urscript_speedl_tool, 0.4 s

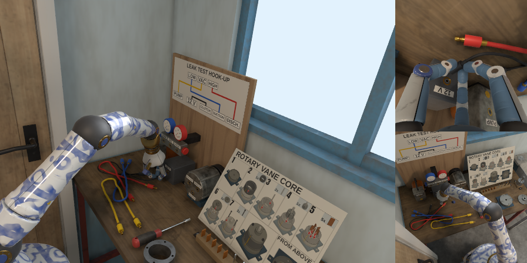R -105 687 1027, 13 96 24, -75 -6 66, 9, tips 0 -17 147, 9 8 145, -6 7 144. Base. Camera 1536, 4 41 91, 99 -10 0

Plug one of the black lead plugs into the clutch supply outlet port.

speedl(in_tool([-0.011, 0.003, 0.002, -0.02, 0.00, -0.06]), a=5)
rq_move(255)
set_thumb([0.000, 0.000, 0.000])
set_index([0.000, 0.000, 0.000])
set_middle([0.000, 0.000, 0.000])
set_base([0.000, 0.000, 0.000])
